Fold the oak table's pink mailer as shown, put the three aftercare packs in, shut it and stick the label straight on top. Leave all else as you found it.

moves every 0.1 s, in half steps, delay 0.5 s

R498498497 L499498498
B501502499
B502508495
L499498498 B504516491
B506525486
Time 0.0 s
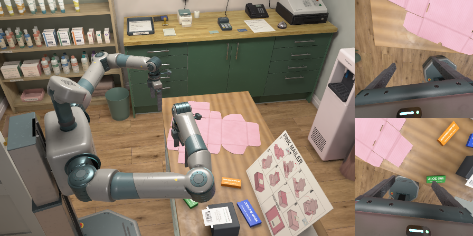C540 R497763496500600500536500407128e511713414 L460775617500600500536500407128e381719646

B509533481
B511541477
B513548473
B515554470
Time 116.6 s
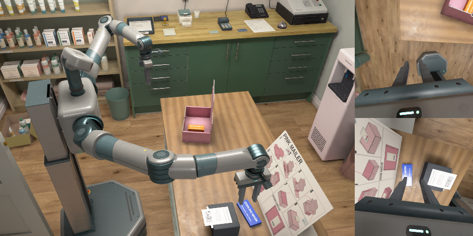C540 R567767436500600500403500475048e482703426 L443756640500600500534500406035e379687696

hold
hold
hold
R497498495
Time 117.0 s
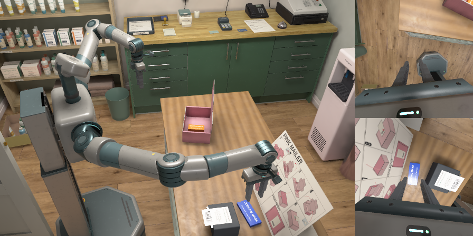C540 R572767440500600500405500468048e488703424 L436756635500600500541500409035e367687687

hold
hold
hold
hold
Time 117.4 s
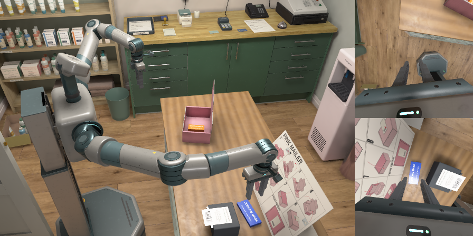C540 R572767441500600500405500468048e488703424 L436756636500600500541500409035e367686687

hold
hold
R495534503500500500525
R493572504
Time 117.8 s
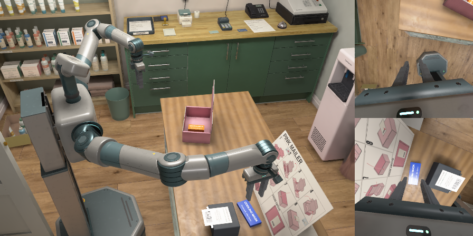C540 R572767440500600500405500468048e488703424 L436756635500600500541500409035e368686687

R490606507
R492616505500498500500
R492612505
R493604504
R495588503
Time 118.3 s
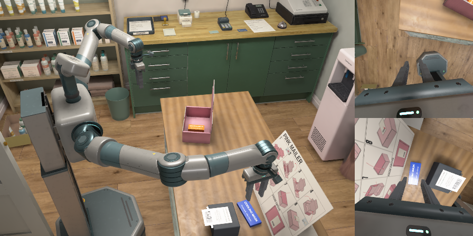C540 R572773441500600500405500468073e488705423 L436756636500600500541500409035e368686687

R497570502
R497544502
hold
hold
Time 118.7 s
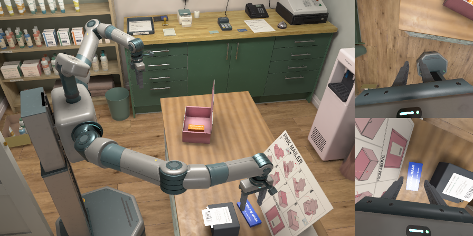C540 R571790441500600500405500468073e489713421 L436756635500600500541500409035e368686687

R497498499
hold
hold
hold
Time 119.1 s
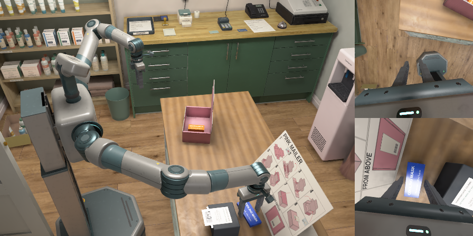C540 R571800442500600500405500467073e489717421 L436756635500600500541500409035e368686687

hold
R497496499
hold
R496496498
hold
R496496501
Re502494506
hold
R498496501500500500497
hold
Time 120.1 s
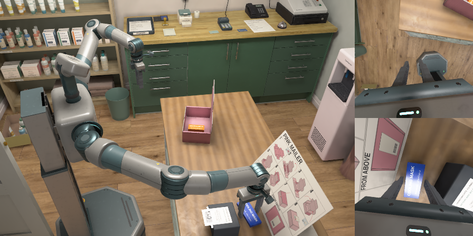C540 R571800441500600500405500467073e489717421 L436756636500600500541500409035e368686687

R498498501500500500497
R497498499
R497498499500500500497
hold
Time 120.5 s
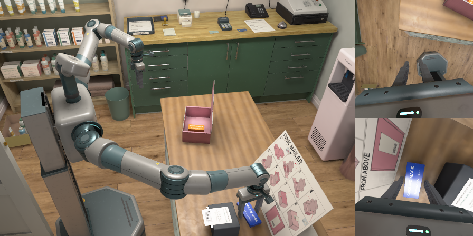C540 R571799441500600500405500467072e489716421 L436756635500600500541500409035e368686687

R497498499499500498497
hold
R498496501500500500497
R498496501
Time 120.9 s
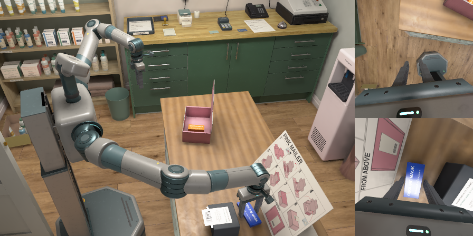C540 R571799441500600500405500467063e489716421 L436756635500600500541500409035e368686687

R497496502500500500497
hold
R496498501500500500497
hold
